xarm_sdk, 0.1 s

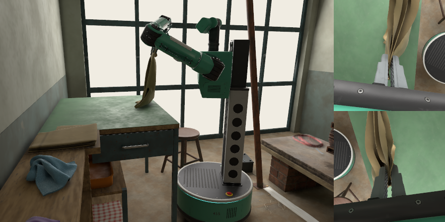R 493 -176 1188, 16 53 -83, 93 21 31, 8. L 455 -41 1208, 34 -12 -93, -93 -20 -31, 6. Base. Camera 203 1714 1225, 9 -96 -25, -100 -10 1
right.set_servo_cartesian([492.8, -176.3, 1187.6, 159.7, -27.3, 112.4])
right.set_gripper_position(58)
left.set_servo_cartesian([455.4, -41.0, 1207.9, -161.6, -10.4, -81.4])
left.set_gripper_position(44)
base.move(0.0, 0.0, 0.0)

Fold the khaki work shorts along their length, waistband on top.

right.set_servo_cartesian([522.3, -180.5, 1209.1, 157.7, -28.4, 111.8])
right.set_gripper_position(43)
left.set_servo_cartesian([489.1, -45.6, 1236.5, -160.2, -8.4, -82.6])
left.set_gripper_position(27)
base.move(-0.1, 0.0, 0.0)
